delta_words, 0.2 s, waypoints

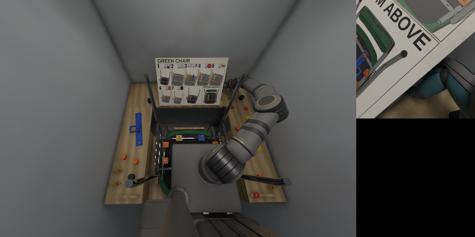R 280 685 581, -25 96 -12, -41 0 91, 14, tips 12 24 105, 21 50 106, 5 53 105. Base. Head 0 62. Camera 842, 0 88 47, 100 0 0

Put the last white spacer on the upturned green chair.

R right 6 up 2 cw 1 close 13t502515496i498491497m500495498 B501499500 E499500
